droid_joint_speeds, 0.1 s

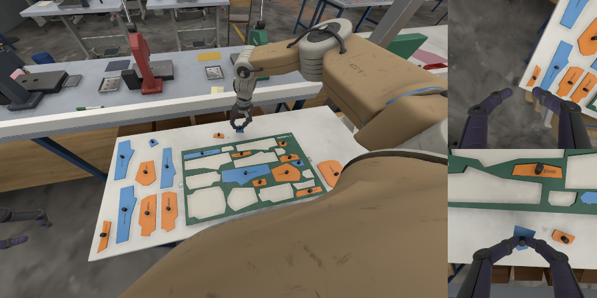R joints 91 28 -119 64 -64 12 55, 476 -330 63, 1 0 -100, 26 97 0, 8, tips 0 -13 145, 0 12 146. L joints 123 55 -127 120 -72 10 -108, 330 364 183, 0 0 -100, 19 -98 0, 33, tips 0 25 146, 0 -25 147. Torso joints 564. Base. Head -28 56. Camera 82 -32 601, 49 -26 -83, -47 -88 0

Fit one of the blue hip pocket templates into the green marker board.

[0.41, 1.00, -0.36, 1.71, 0.29, -0.49, -0.90, 1.00, 0.000, 0.000, 0.000, 0.000, 0.000, 0.000, -0.02, 0.00, -0.01, 0.00, 0.01, -0.02, -0.01, 0.74, 0.000, 0.000, 0.000, 0.000, 0.000, 0.000, 0.007, 0.000, 0.000, 0.00, 0.00, 0.00]
